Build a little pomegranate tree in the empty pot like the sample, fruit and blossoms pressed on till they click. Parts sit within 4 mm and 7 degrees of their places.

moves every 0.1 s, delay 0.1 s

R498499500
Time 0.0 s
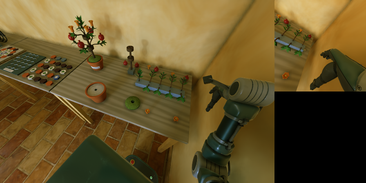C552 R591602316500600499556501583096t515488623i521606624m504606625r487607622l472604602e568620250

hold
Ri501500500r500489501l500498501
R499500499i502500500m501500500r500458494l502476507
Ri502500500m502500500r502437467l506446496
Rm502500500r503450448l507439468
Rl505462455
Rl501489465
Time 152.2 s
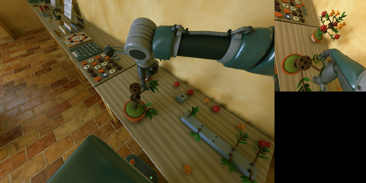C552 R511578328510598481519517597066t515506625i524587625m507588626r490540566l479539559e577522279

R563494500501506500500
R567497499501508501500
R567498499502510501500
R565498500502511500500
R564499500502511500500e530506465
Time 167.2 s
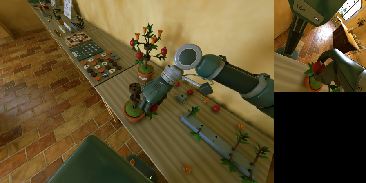C552 R517591301497600504414500450041t515515624i524570625m506571625r490543556l478542551e600552266

hold
R498502500e500498500
R498505500
R498507500
R498508500
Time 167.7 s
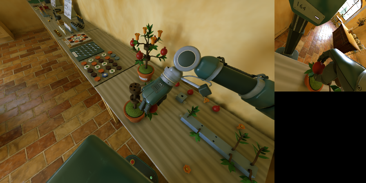C552 R517592302497600504414500450041t515515624i524570625m507571625r490543556l478542551e600552266

R498507500
R498506501
hold
hold
R498501501
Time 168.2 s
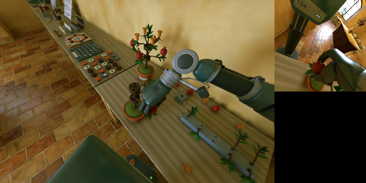C552 R517594302497600504414500450041t515515624i524570625m507571625r490543556l478542551e600553267

R498498501
hold
hold
hold
Rt501516498i498491498m500493498
Rt500506500i499497500m500497500
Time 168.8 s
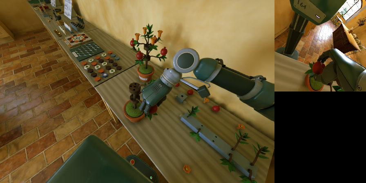C552 R517594302497600504414500450041t515514624i524570625m507571625r490543556l478542551e600553266

Rt500499500i500501500m500501500
Rt500499500i500501500m500501500
Rt500499500i500502500m500502500
Rt500498500i500502500m500503500
Rt500495500i500507500m500507500r500499501l500499501
Rt500494500i500511500m500511500r500499502
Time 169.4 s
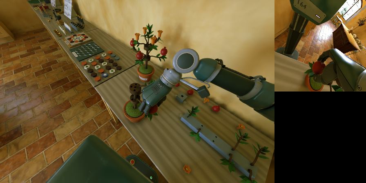C552 R517594302497600504414500450046t515512624i524573625m507573625r490543556l478542551e600553266

Rt500497500i500510500r500498506l501498505
Rt500501500r500499504l501499504
R499498500r500498504l501498504
R500487500r500498503l500500504
R503475501r500499503l500500504
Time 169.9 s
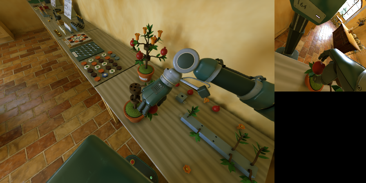C552 R517594302497600504414500450060t515509624i524584625m507584625r490540561l479539556e600553266

R515466507500502500500l500500502e504480494
R529463515500505500500r500501502l501500501
R541466522500510499500
R546471525500515499500
R546477525499520499500e513489481
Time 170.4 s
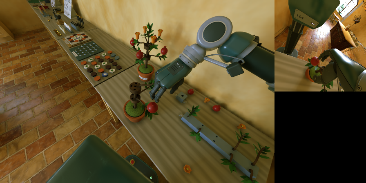C552 R530575308498600505409500458060t515509624i524584625m507584625r490540565l479539559e603544262

R544478524499523500500e512488481
R542479524500524500500e510489483
R542479524500524499500e507490486
R542478524500524499500e505488488
R542478523500523499500e503488491
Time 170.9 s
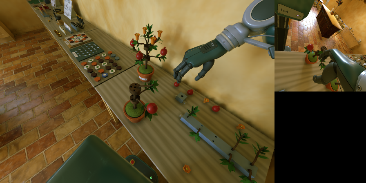C552 R553566321500600504400500497060t515509624i524584625m507584625r490540565l479539559e608540253

R543479523500523499500e502488492
R544480523500524499500e501489493
R545483522500524500500e500490496
R547487519500524500500e501493495
R549495516500524499500e502496494
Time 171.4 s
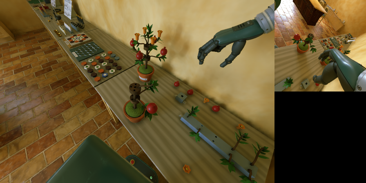C552 R576556332501600503407500538060t515509624i524584625m507584625r490540565l479539559e609534249

R550502512500524499500e504499492
R550511507500524499500e507505487
R548518501500524500500e510509483
R544528496500524500500e512512478
R540533492500523500500
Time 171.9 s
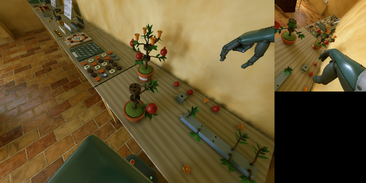C552 R599560336502600502428500570060t515509624i524584625m507584625r490540565l479539559e612535244

R535537488500523500500
R532539486500524500500
R530541485500524500500
R529542484500524499500e508514473
R529542484500524499500e506512475
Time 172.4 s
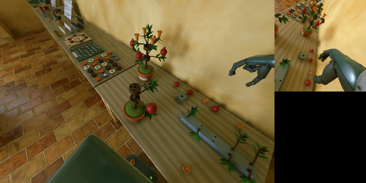C552 R620581330501600500466500594060t515509624i524584625m507584625r490540565l479539559e618542230

R529541484500524500500e504509476
R530541484500524500500
R530541485500523500500
R529542485500523500500
R529542484501524500500
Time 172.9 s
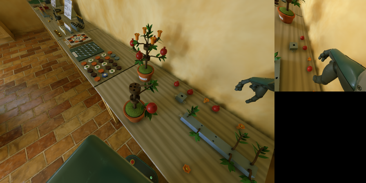C552 R636602323501600499507501600060t515509624i524584625m507584625r490540565l479539559e620547219

R529541484501524500500
R530541484500524500500
R530541485500524500500e500509503
R530541484500524500500
R529541484500524500500
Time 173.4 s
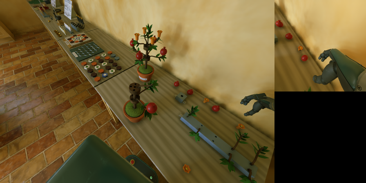C552 R651623315500600500547500588060t515509624i524584625m507584625r490540565l479539559e620553216

R530542484500523500500
R531543484500520499500
R532544484500516499500
R527542486501510499500
R520537489501506499500
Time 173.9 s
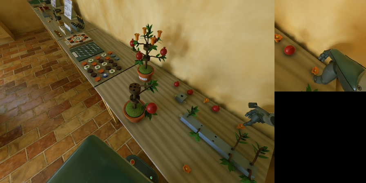C552 R668646307500600499574501567060t515509624i524584625m507584625r490540565l479539559e619562220

R510530493e495515513
R504522497
R500511499
R498503500500500500500
hold
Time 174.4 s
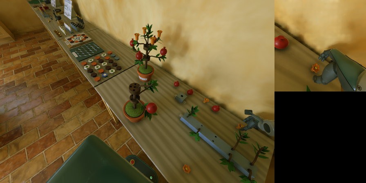C552 R673658304500600500576500564060t515509624i524584625m507584625r490540565l479539559e617569225

R498499499
R498499499
hold
hold
R497498499
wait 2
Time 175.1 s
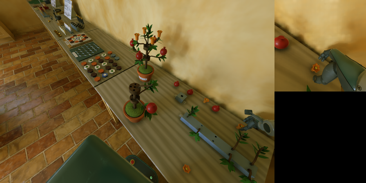C552 R672658304500600500576500564060t515509624i524584625m507584625r490540565l479539559e617569225

hold
R497507500t500503500i500497500m500497500
R497515501t500505500i500495500m500495500
R497519501i500495500
R498515500t500505500i500498500
R498511499t500501500i500499500
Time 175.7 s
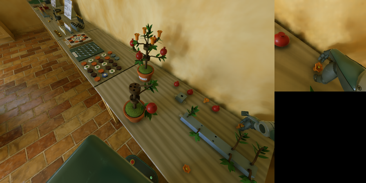C552 R672662305500600500576500564052t515513624i524580625m507580625r490540565l479539559e616572227

R498507499t500505500i500497500m500497500
Rt500499500i500499500m500499500
Rt500499500
R498499499i500501500m500501500
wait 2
Rt500505500i500495500m500495500
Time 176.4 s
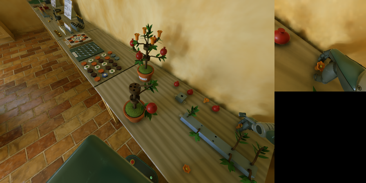C552 R672666305500600500576500564049t515515625i524578625m507578625r490540565l479539559e615575229

hold
Rt500505500i500495500m500495500
Rt500505500i500495500m500495500
Rt500504500i500495500m500495500
Rt500504500i500495500m500495500
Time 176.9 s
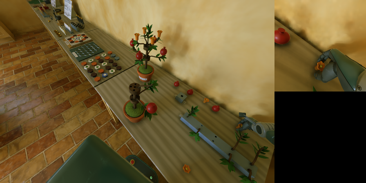C552 R672666305500600500576500564037t515520625i524572625m507572625r490540565l479539559e615575229

Rt500505500i500495500m500495500
Rt500505500i500495500m500495500
Rt500505500i500495500m500495500
Rt500505500i500494500m500495500
Rt500505500i500494500m500495500
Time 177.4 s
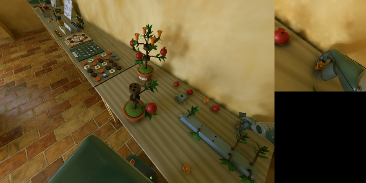C552 R672666305500600500576500564022t515527625i524564626m507564625r490540565l479539559e615575229

Rt500505500i500494500m500495500
Rt500501500i500498500m500499500
Rt500506498i499497499m499498499
Rt501511497i499496498m499496498r500501498l500500498
Rt501513496i499494497m500495497r500500497
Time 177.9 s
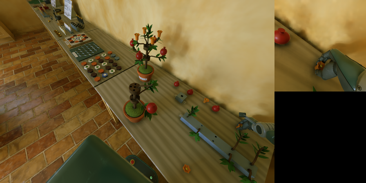C552 R672666305500600500576500564014t515531625i524560626m506560626r490540565l479539559e615575229

Ri499494498r500500497l501500497
R497497500i499493498m500494498r500500497
R497491499r500500497l501501497
R498484499r500500497
R498483499
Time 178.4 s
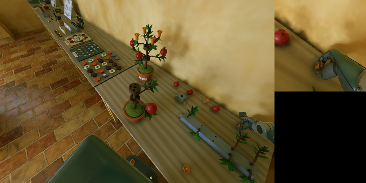C552 R672665305500600500576500564011t515533624i524558625m506559625r490540561l479540555e615574228

Rt501511497r500501497l500500498
hold
R498499500
Rr500501498l500501498
hold
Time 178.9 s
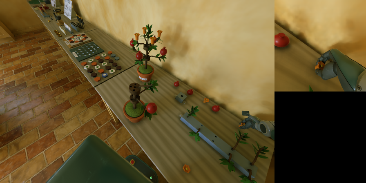C552 R672661305500600500577500564011t515533624i524558625m506559625r490541558l479540553e616572226

R496497500
R492489503500498500500r499502499l500501499
R487481506500495500500
R479478511500485500500
R474480515500475500500e502489495
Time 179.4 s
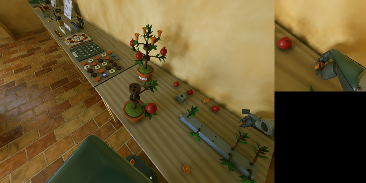C552 R669657307500600500573500568011t515533624i524558625m506559625r490543556l478542551e617570225

R472482517500468500500
R474482516500466499500
R473484514500464500500
R473483514500463500500
R472482514500462500500
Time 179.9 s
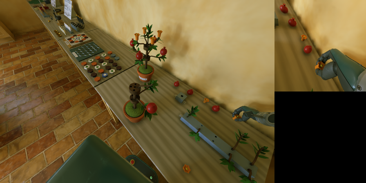C552 R657648315500600500525500597011t515533624i524558625m506559625r490543556l478542551e618568223

R472482513500462500500
R471482509500463500500
R471481507501463500500e495501520
R471480503501463500500e496496521
R471479501500463500500
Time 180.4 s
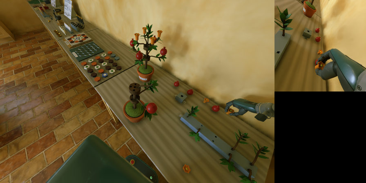C552 R645641320500600500468500595011t515533624i524558625m506559625r490543556l478542551e616572229

R472479497499463499500
R472479495500463499500
R473480492500463500500
R472481490499463500500
R473481487499463500500e496489518
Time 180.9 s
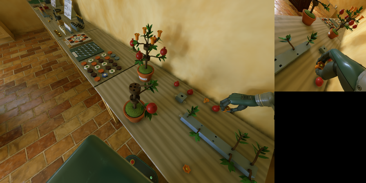C552 R631630319500600501417499556011t515533624i524558625m506559625r490543556l478542551e614569237

R474481486499463500500
R475480485499463499500
R474481485499463499500
R475481484499466499500
R476483485499470500500
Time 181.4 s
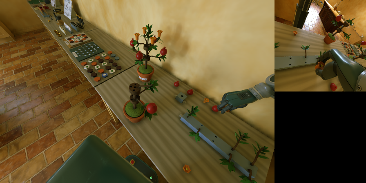C552 R619621312500600501400500495011t515533624i524558625m506559625r490543556l478542551e613564243

R478484486499478500500
R479485487500487500500e504492493
R486490491500494500500
hold
hold
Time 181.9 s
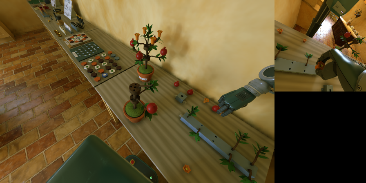C552 R609613306500600501408500462011t515533624i524558625m506559625r490543556l478542551e615560240

R498500500
hold
hold
R499498499
R499492500e499493502
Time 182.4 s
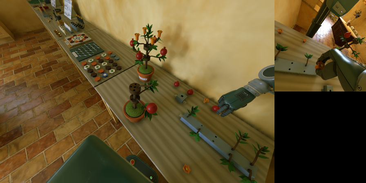C552 R609613306500600500408500462011t515533624i524558625m506559625r490543556l478542551e615560240

R498484500e499484502
R498475500e499476502
R498472499e499474501
R499469499e500473501
R498474499e500477501
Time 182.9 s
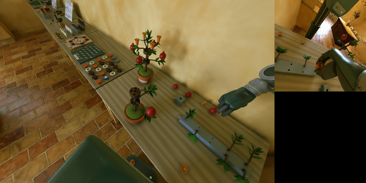C552 R609612306500600500408500462011t515533624i524558625m506559625r490543556l478542551e615561240

R498479500e499482502
R498481500e499482502
R498483500e499482502
R498491499e499488502
hold
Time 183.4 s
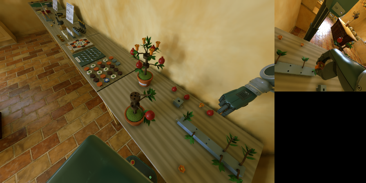C552 R609612306500600500408500462011t515533624i524558625m506559625r490543556l478542551e615560240

hold
hold
hold
hold
B501500503
B504501512
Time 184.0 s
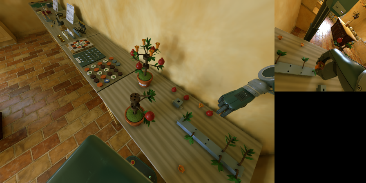C552 R608614306500600500408500462011t515533624i524558625m506559625r490543556l478542551e615560240

B508502527
B513503544
B518504558
B522505568
B524506574
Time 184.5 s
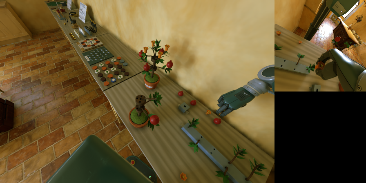C552 R609614306499600500407500462011t515533624i524558625m506559625r490543556l478542551e614560242

B524506577
B523506577
B522505573
B520505566
B517504556
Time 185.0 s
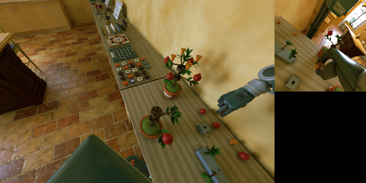C552 R608614306500600500408500462011t515533624i524558625m506559625r490543556l478542551e614560240

B513503543
B508502528
hold
hold
hold
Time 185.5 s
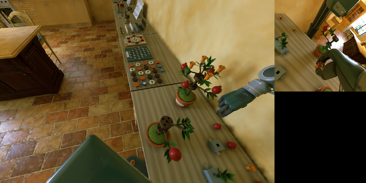C552 R608614305500600500408500462011t515533624i524558625m506559625r490543556l478542551e615560239

hold
hold
hold
hold
hold
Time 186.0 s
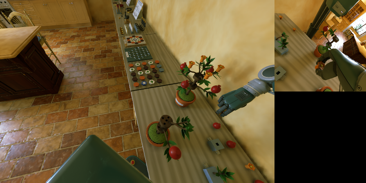C552 R609614306500600500407500462011t515533624i524558625m506559625r490543556l478542551e614560240

hold
hold
Rt502510497i498494498m500494497
R493495497
R483488493
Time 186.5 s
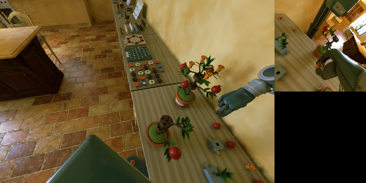C552 R609614306500600500407500462011t515533624i524558625m507559625r490543556l478542551e615560240

R470479487500500501500
R457471482
R449465478500500502500e507489479
R445463477500500503500
R444462477
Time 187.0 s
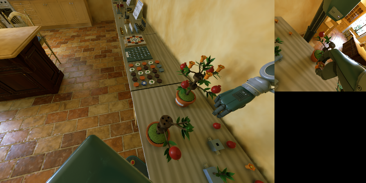C552 R593602299499600501408499462010t516533624i524558625m507558625r490543556l478542551e617557232

R444462477500499503500
R444464476499499503500e502487493
R443466476499500503500
R447476478500500503500
R453492481
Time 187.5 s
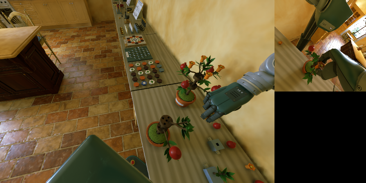C552 R566585287495600500408495461010t516533624i524558625m507558625r490543556l478542551e619551228

R467507486t500510497m499495498
R482516493499500501500
R493516498
R497509500
hold
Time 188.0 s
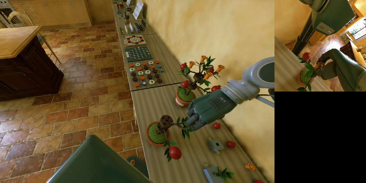C552 R553586282493600500408494461010t516533624i524558625m506558625r490543556l478542551e619553228

hold
R497503498
R497506498e500500498
R498507498
R498505500
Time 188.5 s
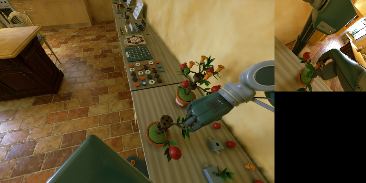C552 R552589281493600500408493461012t515532624i524558625m506559625r490543556l478542551e619554228

R498505500
R498505500
R498505500
R498504500
R498502500
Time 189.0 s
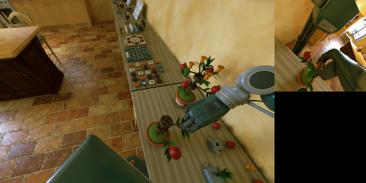C552 R552592281493600500408493461012t515532624i524559625m506559625r490543556l478542551e619555228

R498501499
Rt499511497
hold
hold
hold
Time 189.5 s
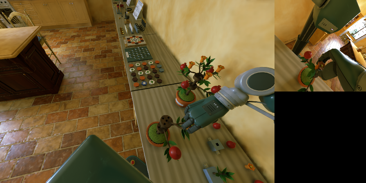C552 R552593281493600500408493461012t515531624i524559625m506559625r490543556l478542551e619556228

hold
R499500500
hold
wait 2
R498503500
R498505500
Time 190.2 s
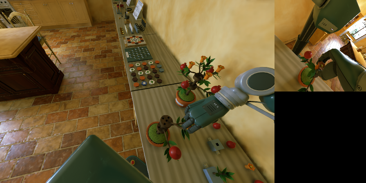C552 R552593281493600500408493461012t515531624i524559625m506559625r490543556l478542551e619556227

R498507500
R498507500
R498507500
R498506500500500499500
hold
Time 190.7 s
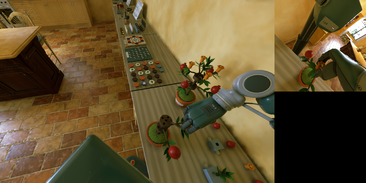C552 R552595281493600500408493461012t514532624i524558625m506558625r490543556l478542551e619557228

hold
R498500500t502511497m500496498
R498498500
R498498500
hold
hold
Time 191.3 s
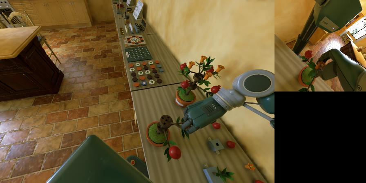C552 R552595281493600500408494461012t514532624i524558625m506559624r490543556l478542551e619557228

Rt501508498i499495499m500496499
Rt500503500i500498500m500499500
Rt500499500i500501500m500501500
Rt500499500m500501500
Rt500498500i500502500m500502500
Rt500498500i500502500m500503500
Rt500495500i500508500m500507500r500499501l500499501
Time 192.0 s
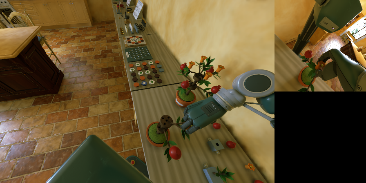C552 R552595281493600500408494461016t514530624i524560626m506560625r490543556l478542551e619557228

Rt501490500i500513500m500512500r500499502
Rt501486500i500516500m500515500r500498506l500499504
Rt501490500r500499504l501497505
Rr500499506l501499506
Rr500499505
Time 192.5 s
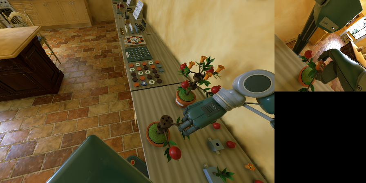C552 R552595281493600500408494461046t515516624i524577626m506576625r490541560l478540554e619557228

Rm500501500r500499504l500501503
Rr500500502l500500502
R499498500r500500501
R500488497
R504478492
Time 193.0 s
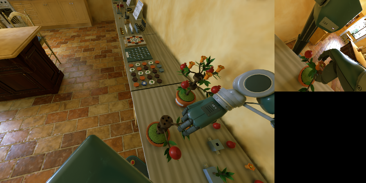C552 R552594281493600500408494461049t515515624i524579626m506579625r490540566l478539559e619557228

R513482475500502499500l501500500e506489467
R524495459500505499500e505494444
R531510452501511497500e502499425
R534518456501516496500
R535524462500520494500
